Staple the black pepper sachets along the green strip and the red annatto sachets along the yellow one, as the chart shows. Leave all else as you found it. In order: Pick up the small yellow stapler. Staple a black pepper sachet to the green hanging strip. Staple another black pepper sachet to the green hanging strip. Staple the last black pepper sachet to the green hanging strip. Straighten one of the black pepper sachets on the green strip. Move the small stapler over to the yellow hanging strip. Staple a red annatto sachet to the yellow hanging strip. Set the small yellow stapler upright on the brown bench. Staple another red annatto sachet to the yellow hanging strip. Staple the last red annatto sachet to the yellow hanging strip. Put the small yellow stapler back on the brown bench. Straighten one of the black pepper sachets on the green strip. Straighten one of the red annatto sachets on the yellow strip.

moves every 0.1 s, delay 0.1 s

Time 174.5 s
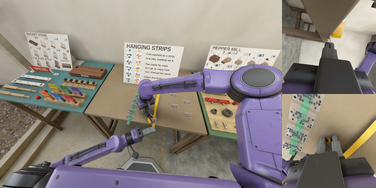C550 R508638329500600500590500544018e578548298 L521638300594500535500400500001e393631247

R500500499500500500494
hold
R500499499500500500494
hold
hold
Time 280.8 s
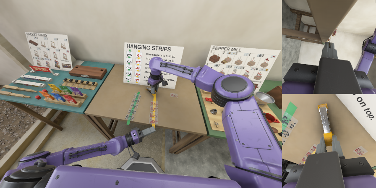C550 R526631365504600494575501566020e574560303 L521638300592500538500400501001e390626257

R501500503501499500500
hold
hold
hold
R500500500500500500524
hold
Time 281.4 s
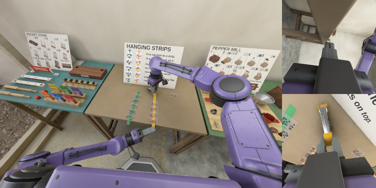C550 R526631366504600495574500567028e574560303 L521638300592500538500400501001e390626257

hold
hold
R500498500500500500518
R500491500
R503482500500502500500
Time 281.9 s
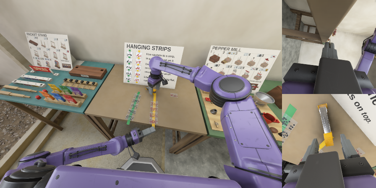C550 R526630366504600495574500567062e574560303 L521638300592500538500400501001e390626257

R520479500501512501500
R540480499502525501500e533484489
R562490499503538501500e547485484
R575499499503546502500e553488480
R580510499503549502500e552492478
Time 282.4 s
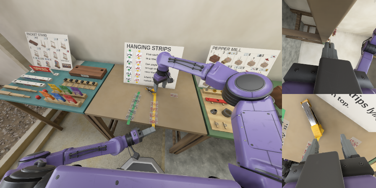C550 R541624366502600497591499540062e585554298 L521638300592500538500400500001e390626257

R578515499503548501500e547496478
R565516499503540501500
R550513499502530500500
R530508499501519500500
hold
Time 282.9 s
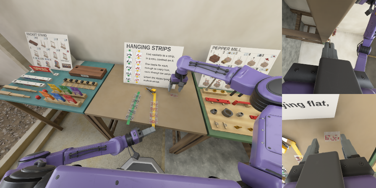C550 R564629365500600500600500491062e599553292 L521638300592500538500400500001e390626257

R506501500
hold
hold
hold
R498506497500501500497
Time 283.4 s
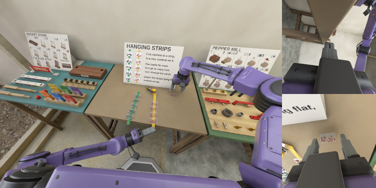C550 R566630365500600500599500488062e599553291 L521638300592500538500400501001e390626257

R496513495500503500500
R495519492500504500500
R495522492500505500500
R496520493
R498516496
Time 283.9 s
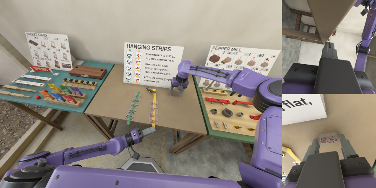C550 R564636363500600500599500483059e600554292 L521638300592500538500400501001e390626257

hold
hold
hold
hold
R500500500500500500490
R500500501
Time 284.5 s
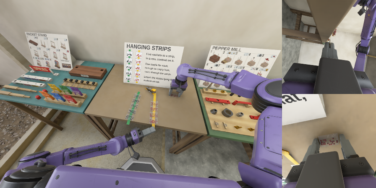C550 R564638363500600500598500483059e600555292 L521638300592500538500400501001e390626257

hold
hold
R500496500
R500492500e502499498
R500486500e503497497
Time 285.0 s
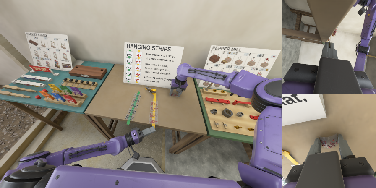C550 R564638363500600500598500483049e600555292 L521638300592500538500400501001e390626257

R500483500
R500485500
hold
hold
hold
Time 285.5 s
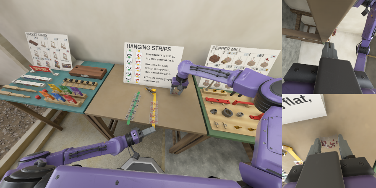C550 R564633363500600500598500483049e600553291 L521638300592500538500400501001e390626257

hold
R494500497
R485500494
R470499489500499500500
R456498484500498500500
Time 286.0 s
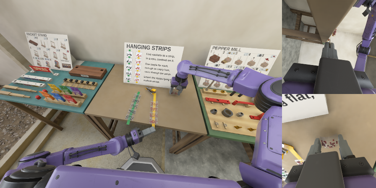C550 R561633362500600500598500482049e599552291 L521638300592500538500400501001e390626257

R444498480500497500500e480490507
R440499479500497499500e477492509
R441501483500497500500
R446502488
R451505493
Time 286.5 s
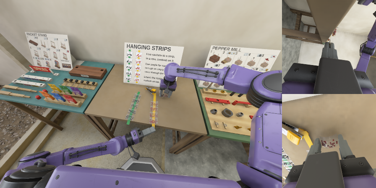C550 R540633355501600500599500486049e591549295 L521638300592500538500400501001e390626257

R457507498
R466510501
R477512502
R487512501e490509506
R494511501e496509504
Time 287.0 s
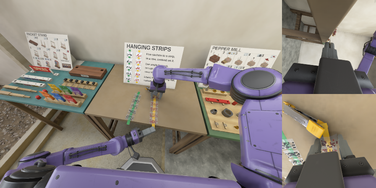C550 R527636355500600500599500487049e581551298 L521638300592500538500400501001e390626257

R498508500
R500505500500500500513
hold
hold
hold
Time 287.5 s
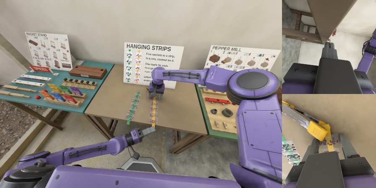C550 R527638355500600500599500487062e581552299 L521638300592500538500400501001e390625257

R500500500
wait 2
R500492500
R500484502500498500500
R500481506499488499500
R499483510498475499500
R499488515497462499500e493514507
R498492519496454499500e490521509
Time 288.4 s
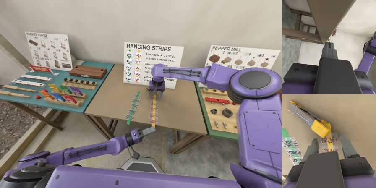C550 R527633357501600499600499500062e580552299 L521638300592500538500400500001e390626257

R499494521496451499500e487523510
R499496521496451499500e484524510
R500497518497459499500
R499498513498468499500
R500499508499481499500
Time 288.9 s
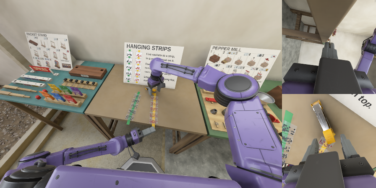C550 R526631364504600495582500557062e575560302 L521638300592500538500400501001e390626257

R500499504
hold
hold
hold
hold
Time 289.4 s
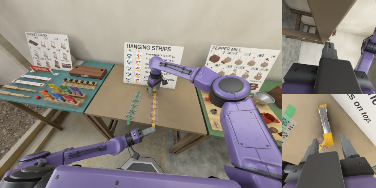C550 R526631366505600495575500566062e574561303 L521638300592500538500400501001e390626257

R500500500500500500460
R500500500500500500460
R500500500500500500460
R500500500500500500474
hold
hold
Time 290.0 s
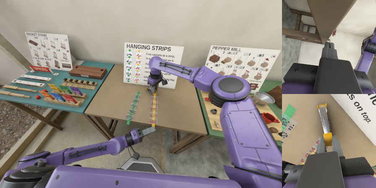C550 R526631366505600495575500566020e574561303 L521638300592500538500400501001e390626257

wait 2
R500499497500502500500
R500498495500505500500
R500498492500509500500
R500499491500512501500
R500499490500513501500
R500500490500514501500
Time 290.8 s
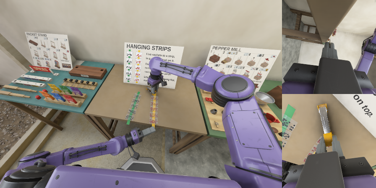C550 R526630363504600495581500558020e576559302 L521638300592500538500400501001e390626257

R500500490500513500500
R500500490500511500500
R500500493499507500500
hold
hold
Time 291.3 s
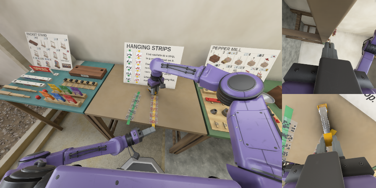C550 R526630360503600494588500547020e577557301 L521638300592500538500400501001e390626257

R500500499500501500500
hold
hold
hold
R500500500500500500512
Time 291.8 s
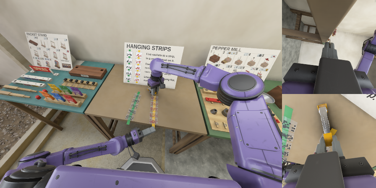C550 R526630360503600494589500546020e577556301 L521638300592500538500400501001e390626257

hold
hold
R500500500
R500499500
R500492501
R499482502e500496499
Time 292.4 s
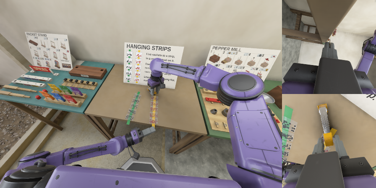C550 R526630360503600494589500546032e577556301 L521638300592500538500400501001e390626257

R497467507
R496456511
R495456514
R495463513
R496477509
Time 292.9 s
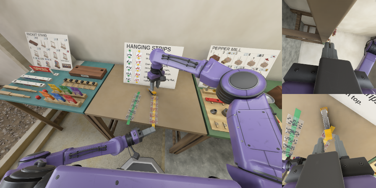C550 R525617364503600494589500546032e573553301 L521638300592500538500400501001e390626257

hold
hold
R500498500500500500468
hold
hold
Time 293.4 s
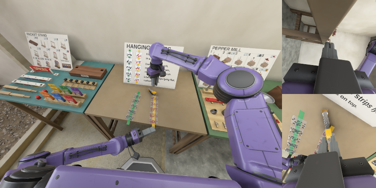C550 R524614365503600494589500546000e572552301 L521638300592500538500400501001e390626257

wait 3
R501501500
R502509497501500500500
R509548483e525513500
R517594465e541527500
R512574471e532522500
R497501499e499502501
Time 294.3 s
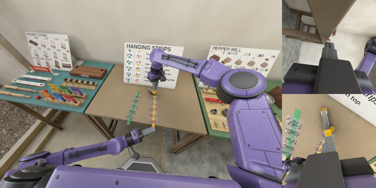C550 R527629360504600494589499546000e580557301 L521638300592500538500400500001e391626257

R485434521e473482500
R490432513
R500450497
R507477486
R508491488
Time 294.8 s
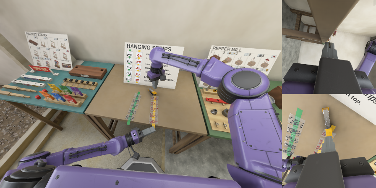C550 R526615361503600495589499546000e578550299 L522638300592500538499400501001e391626257

hold
hold
hold
hold
hold
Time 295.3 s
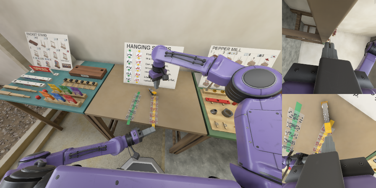C550 R527614359503600495589500546000e579549298 L521638300592500538500400501001e390626257

R500505501500500500540
R499510501499500500540
R499516501499500500540
R499519502499500500518
R499521502
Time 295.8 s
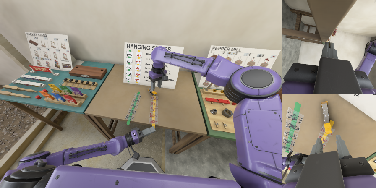C550 R527617359503600494589500546046e578551299 L521638300592500538500400501001e390626257

R499522502
R499524501e501514504
R499526500
R500526500
R500523500
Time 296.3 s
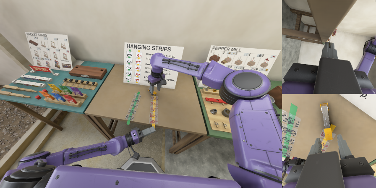C550 R526625360503600493589500546046e578555301 L521638300592500538500400501001e390626257

R500516500
hold
hold
hold
hold
